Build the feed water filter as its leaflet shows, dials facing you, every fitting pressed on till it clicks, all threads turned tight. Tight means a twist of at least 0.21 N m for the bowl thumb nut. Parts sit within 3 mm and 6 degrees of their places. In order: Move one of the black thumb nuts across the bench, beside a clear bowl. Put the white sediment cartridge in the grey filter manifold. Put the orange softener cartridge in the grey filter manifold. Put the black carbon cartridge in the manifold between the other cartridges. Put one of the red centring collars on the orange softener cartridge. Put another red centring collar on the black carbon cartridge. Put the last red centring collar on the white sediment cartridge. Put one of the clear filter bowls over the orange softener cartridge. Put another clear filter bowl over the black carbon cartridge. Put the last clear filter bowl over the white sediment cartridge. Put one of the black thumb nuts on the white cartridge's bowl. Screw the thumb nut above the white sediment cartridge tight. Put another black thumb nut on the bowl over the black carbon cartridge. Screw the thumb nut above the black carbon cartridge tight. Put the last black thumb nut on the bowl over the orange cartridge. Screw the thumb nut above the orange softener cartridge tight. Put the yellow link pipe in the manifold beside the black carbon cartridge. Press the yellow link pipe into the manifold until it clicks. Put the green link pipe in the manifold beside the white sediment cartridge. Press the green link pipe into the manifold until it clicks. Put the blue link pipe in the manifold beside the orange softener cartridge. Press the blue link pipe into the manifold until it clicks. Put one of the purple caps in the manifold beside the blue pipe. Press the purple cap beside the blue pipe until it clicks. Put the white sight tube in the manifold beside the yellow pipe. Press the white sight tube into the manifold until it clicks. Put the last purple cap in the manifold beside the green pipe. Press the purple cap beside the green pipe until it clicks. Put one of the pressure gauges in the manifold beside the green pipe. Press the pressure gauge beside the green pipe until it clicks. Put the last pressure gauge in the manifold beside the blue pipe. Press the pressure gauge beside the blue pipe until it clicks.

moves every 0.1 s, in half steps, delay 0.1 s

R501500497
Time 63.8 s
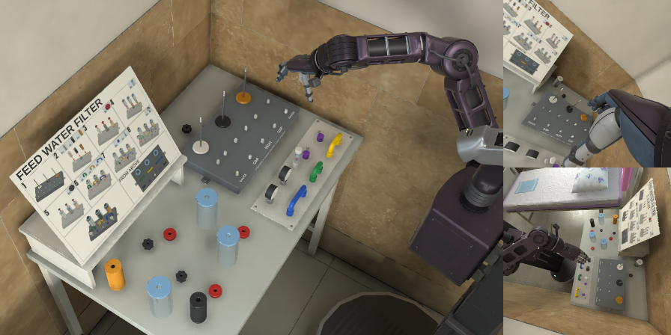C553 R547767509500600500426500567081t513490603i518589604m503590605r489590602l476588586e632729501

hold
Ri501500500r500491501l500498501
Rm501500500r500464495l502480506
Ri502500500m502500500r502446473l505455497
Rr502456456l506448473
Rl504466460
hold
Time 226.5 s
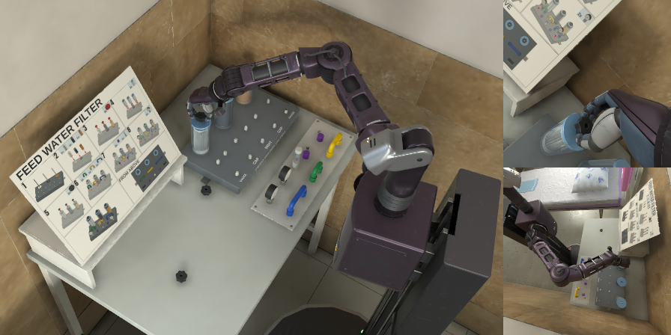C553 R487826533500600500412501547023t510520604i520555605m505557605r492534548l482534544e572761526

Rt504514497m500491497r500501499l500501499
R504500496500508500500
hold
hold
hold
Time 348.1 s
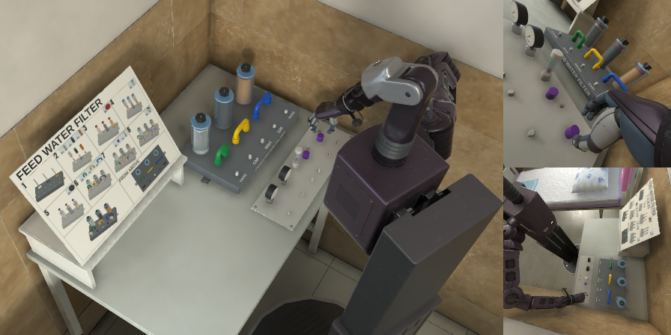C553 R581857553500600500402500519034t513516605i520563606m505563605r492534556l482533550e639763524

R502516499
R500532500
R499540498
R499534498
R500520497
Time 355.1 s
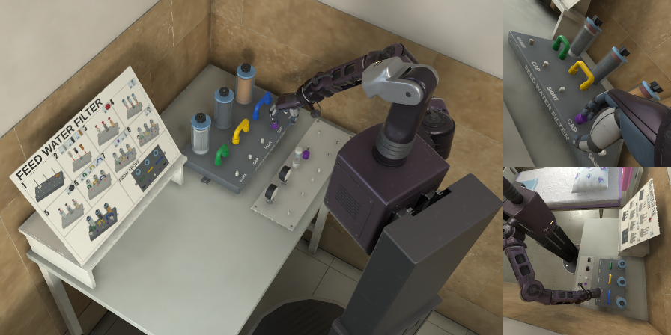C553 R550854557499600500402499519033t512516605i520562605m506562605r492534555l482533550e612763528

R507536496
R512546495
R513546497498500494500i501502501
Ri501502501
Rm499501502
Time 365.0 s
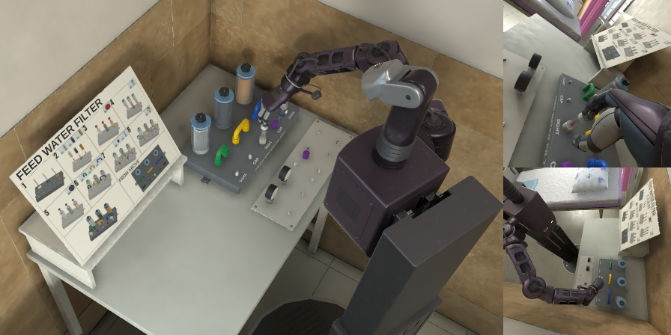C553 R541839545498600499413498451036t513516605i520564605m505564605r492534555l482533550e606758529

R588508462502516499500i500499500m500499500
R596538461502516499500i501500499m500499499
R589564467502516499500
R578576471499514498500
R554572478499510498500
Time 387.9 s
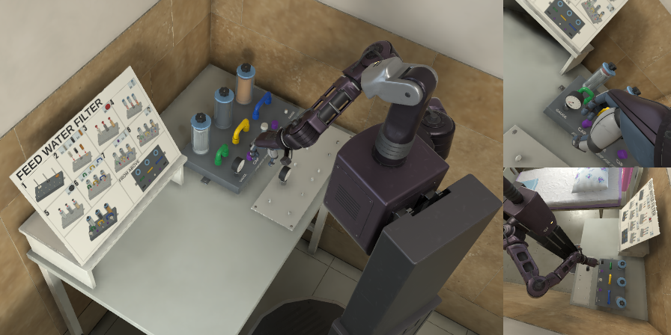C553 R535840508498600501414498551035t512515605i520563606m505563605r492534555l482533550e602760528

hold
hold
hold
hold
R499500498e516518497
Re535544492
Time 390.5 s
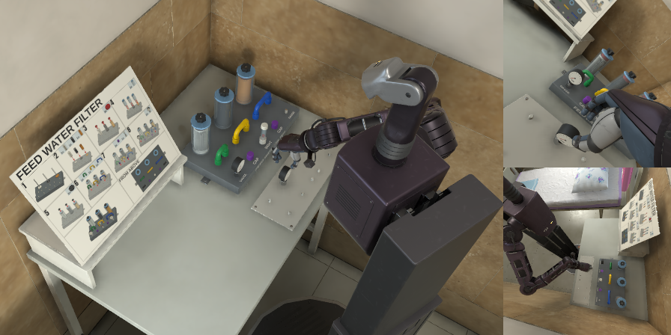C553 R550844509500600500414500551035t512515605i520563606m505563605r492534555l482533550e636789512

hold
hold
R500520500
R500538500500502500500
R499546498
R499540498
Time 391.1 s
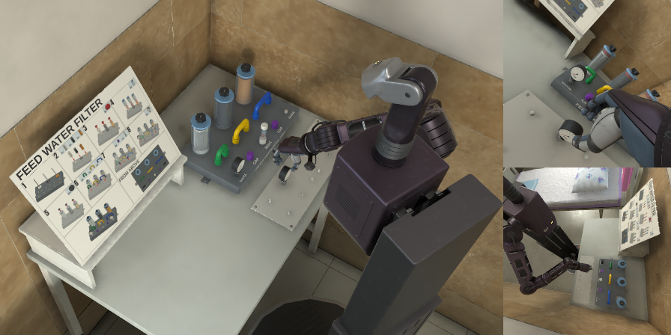C553 R551848510500600500414500551035t512515605i520563606m505563605r492534555l482533550e636790510

R499524498
hold
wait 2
R499500498
Rt500506500i500494500m500495500
hold
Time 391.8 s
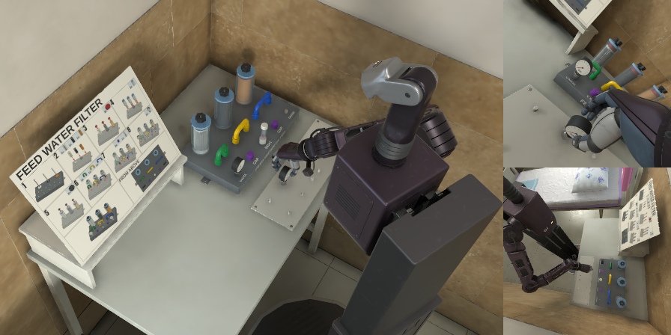C553 R551853509500600500414500552035t512516605i520563606m505563605r492534555l482533550e636793509

Rt500506500i500494500m500495500
Rt500506500i500494500m500495500
Rt500505500i500494500m500495500
Rt500505500i500494500m500495500
Rt500501500i499498500m500495500
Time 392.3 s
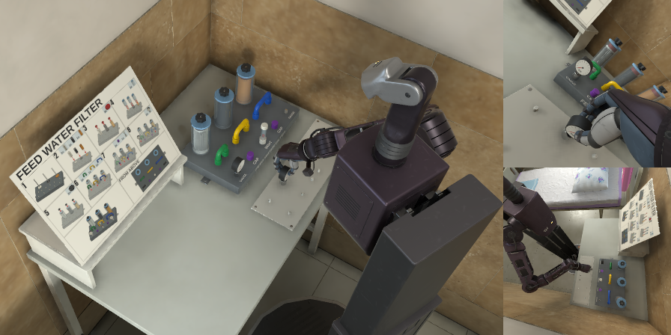C553 R551853509500600500414500552018t512523605i521553606m505554605r492534555l482533550e636793509

Rt500505499i499497499m500499500
Rt501510497i499495498m500498498r500500499l500500499
Rt502515496i499493498m500496498r500500497l501500498
R500496500t502515496i499493498m500495498
R506480508t501513496l501500498
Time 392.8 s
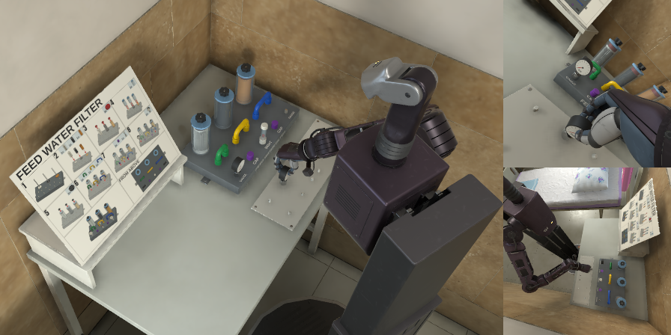C553 R551853509500600500414500552016t512525605i520553606m505554605r492534554l482533549e636793509

R516464523r500500498l501500498
R537462553m500494497r500500498e536448524
R551468580
R551472598r500500498l500500498
R538472607
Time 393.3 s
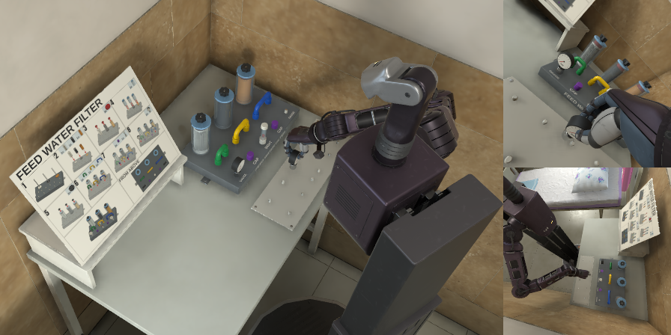C553 R559846522500600500414500552016t512525605i520553606m506554605r492534551l483533547e642784513

R519474612
R502476614t502513496r500501498l500501498
R487478615
R477480616502500499500
R469484612
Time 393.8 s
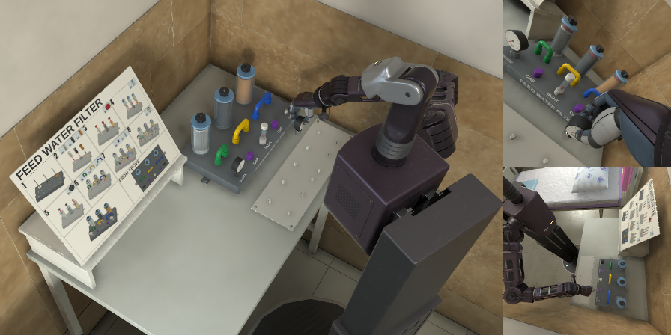C553 R561840551500600500414500552016t512525605i520553606m506554605r492534548l482534544e642773519

R465486608m499495498r500501499l500501499
R468494590
R476502565
R486504533
hold
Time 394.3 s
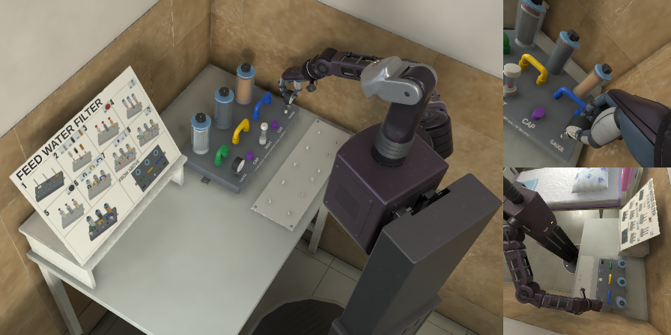C553 R554839574500600500414500551016t512525605i520553606m505554605r492535548l482535543e625772524

hold
hold
hold
hold
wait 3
R502504496498502504500
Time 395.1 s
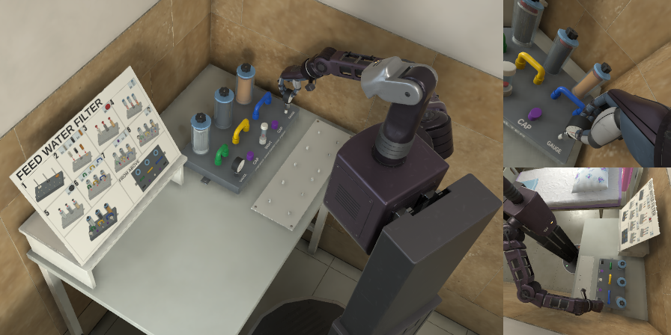C553 R554839574500600500414500552016t512525605i520553606m505554605r492535547l482535543e623772524

R505510496497504505500
R503516497498504504500e500504497
R500520497500502503500
R497522497
R499522496
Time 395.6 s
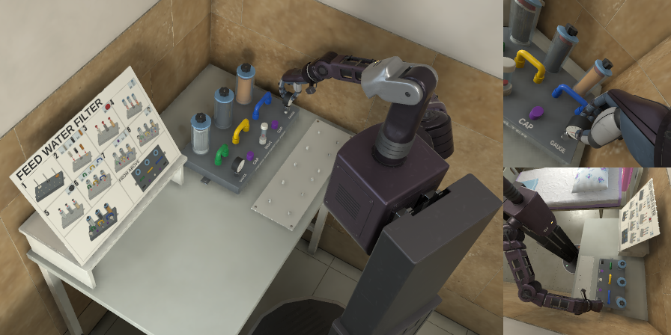C553 R554843574497600499415498553016t512525605i520553606m505554605r492535547l482535543e623774524

R500514497
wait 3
Rt501506498i499496499m500497499
Rt500499500i500499500m500499500
Rt500498500i500502500m500502500
Rt500496500i500505500m500505500
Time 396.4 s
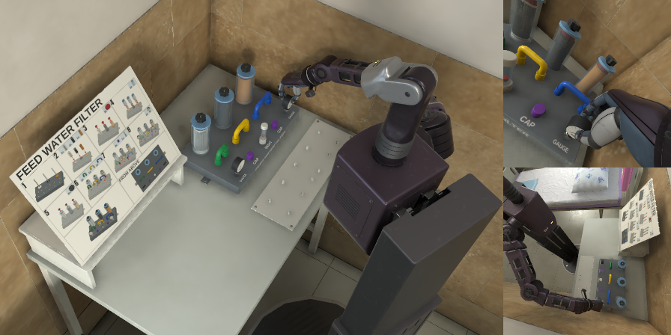C553 R554845574497600499415498553018t512523605i520553606m505554605r492535547l482535543e622776523

Rt500492500i500511499m500510500r500500501l500500501
Rr500500503l500499504
Rt500495500i500505500m500504500r500499503
Rt500499500i500501500r500499506
Rr500499504l501498503
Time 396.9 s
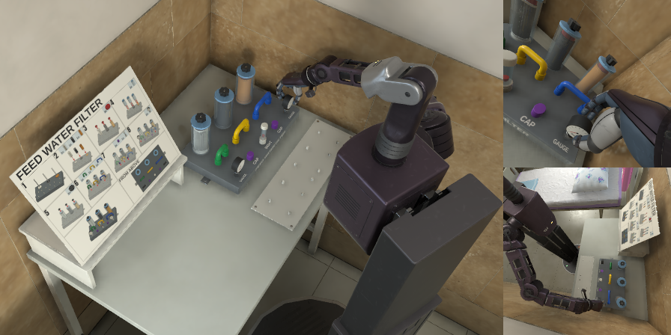C553 R554846574497600499415498553035t512516605i520563605m505563605r492535550l482534546e622776523

Rr500499504
R500486497l500499502
R502466496
R512460490502498499500
R529472478502496496500l500501501
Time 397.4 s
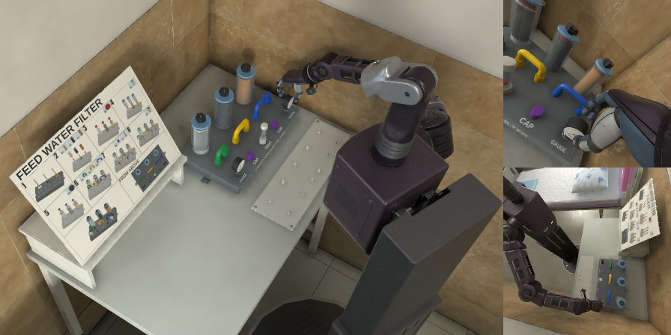C553 R555841574497600499415498553034t512516605i520563605m505563605r492533555l482532549e623774524

R532492476500496494500
R518506485
R505516493
R500522497
R502528496
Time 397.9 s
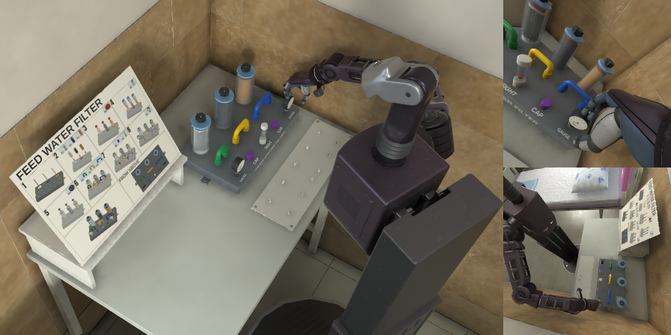C553 R559841571499600500414499552034t512516605i520562605m505562605r492533555l482533550e630772523

R508540494m501501501
R510546494m501502501
R509544492498498494500i500501501
Rm501502502
hold
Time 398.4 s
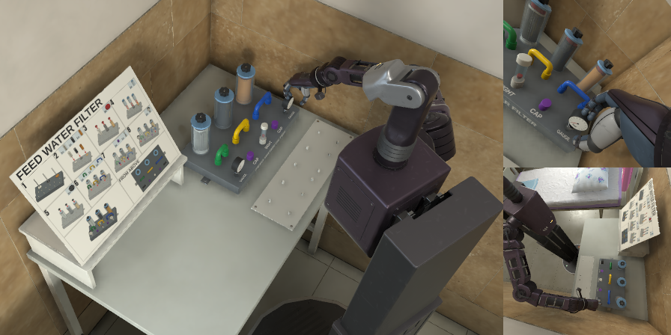C553 R560842571495600503414495551034t512516605i520563604m505562604r492533555l482533550e630774523

Ri499501502m501502503
R508538494t500493500i499508502m501509503
R505516496t500487500i499517501m501519502
R503490495i499519500m502521501
R521462485i499518499m502520500e536464506
R544436471i500506499
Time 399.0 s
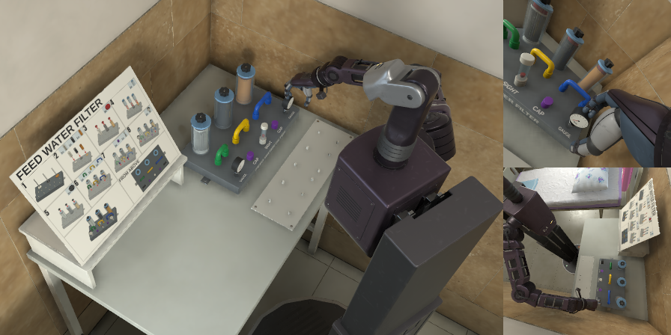C553 R561841570498600501414498551056t512506605i520575606m506574606r492533555l482533550e631773523

R569422455i501497500m499497500
R574422448i501494501m499492500
R565434456i500495500m499492500
R547452469i500497500
R524474482
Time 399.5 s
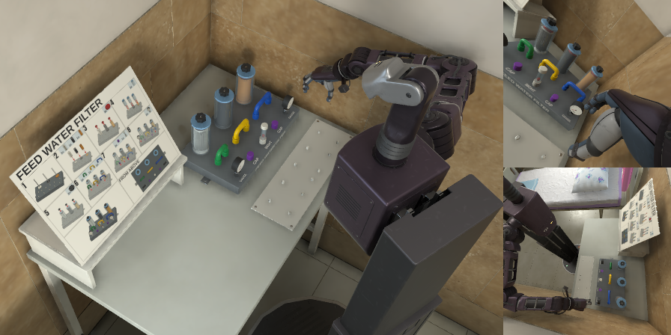C553 R575825561499600501414499551062t512503605i520577605m506578605r492533555l482533550e651761519

R508490494m500499500
hold
hold
hold
hold
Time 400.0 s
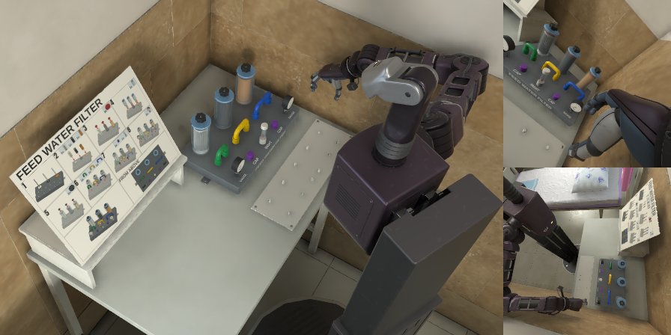C553 R579821560500600500414500551060t512503605i520576605m506576605r492533555l482533550e655758517

hold
hold
hold
hold
hold
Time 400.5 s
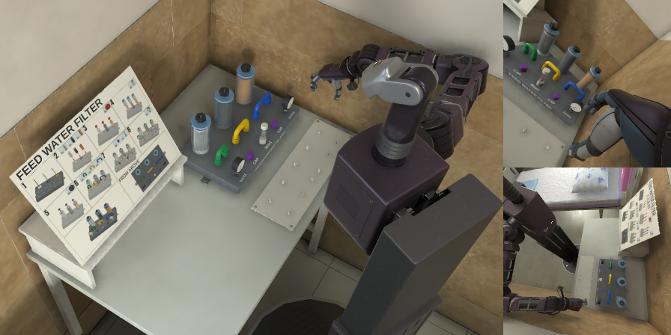C553 R579821560500600500414500551060t512503605i520576605m506576605r492533555l482533550e655758517

hold
hold
hold
hold
hold
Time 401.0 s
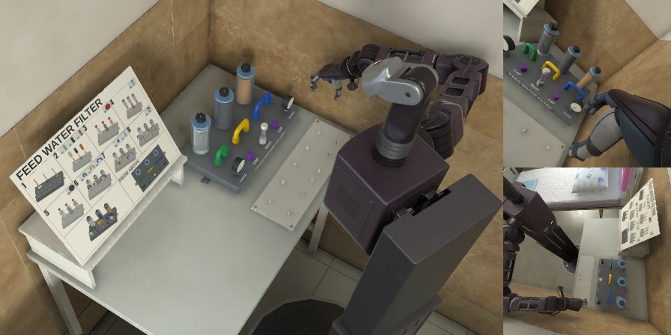C553 R579821560500600500414500551060t512503605i520576605m506576605r492533555l482533550e655758517

done
